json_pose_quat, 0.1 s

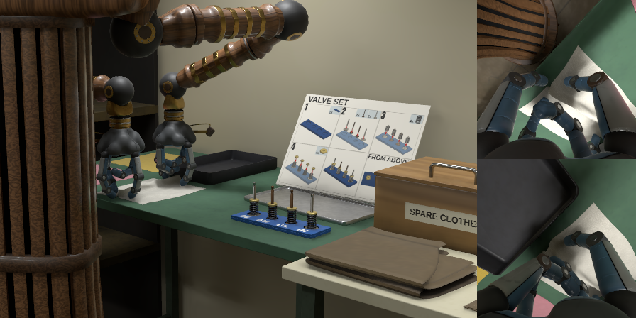R 488 -251 858, 0 -1 -100, -82 57 0, 0, tips 0 35 116, 34 0 178, 0 -6 140, -33 0 178. L 319 -133 859, 0 -1 -100, 57 82 -1, 52, tips 0 34 179, 37 0 179, 0 -37 180, 26 0 114. Base. Camera -1744 -708 1377, 97 11 -20, 12 -99 0
{"right": {"position": [0.488, -0.251, 0.858], "rotation": [0.001, 0.465, -0.885, 0.003], "gripper": 0.000, "thumb": [0.000, 0.035, 0.116], "index": [0.034, 0.000, 0.178], "middle": [0.000, -0.006, 0.140], "ring": [-0.033, 0.000, 0.178]}, "left": {"position": [0.319, -0.133, 0.859], "rotation": [0.001, -0.300, -0.954, 0.004], "gripper": 0.052, "thumb": [0.000, 0.034, 0.179], "index": [0.037, 0.000, 0.179], "middle": [0.000, -0.037, 0.180], "ring": [0.026, 0.000, 0.114]}, "base": [0.000, 0.000, 0.000]}

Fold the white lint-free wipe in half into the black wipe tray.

{"right": {"position": [0.488, -0.251, 0.857], "rotation": [0.000, 0.465, -0.885, 0.002], "thumb": [0.000, 0.034, 0.120], "index": [0.035, 0.000, 0.179], "middle": [0.000, -0.012, 0.131], "ring": [-0.035, 0.000, 0.179]}, "left": {"position": [0.320, -0.133, 0.858], "rotation": [0.000, -0.299, -0.954, 0.002], "gripper": 0.039, "thumb": [0.000, 0.027, 0.181], "middle": [0.000, -0.031, 0.181]}}
